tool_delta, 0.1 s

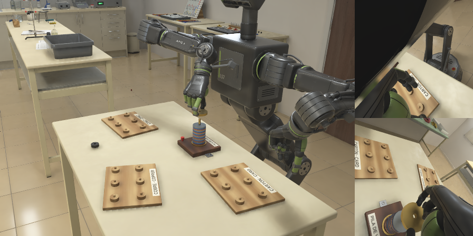R 82 469 1144, 0 100 2, -39 2 -92, 29, tips 15 17 108, 17 78 108, 6 45 63, -10 43 56, -22 42 51. L 303 469 805, 0 100 0, 13 0 -99, 55, tips 15 -12 124, 24 -81 125, 7 -82 126, -9 -40 66, -21 -39 59. Base. Camera 605, 0 39 92, 100 0 0

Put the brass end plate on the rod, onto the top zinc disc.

R501500515500500500485t500514495i501484495m500500500r500499500l500500500 L500500500500500500501t500501500m500500500r500500499l499500500 B500500500
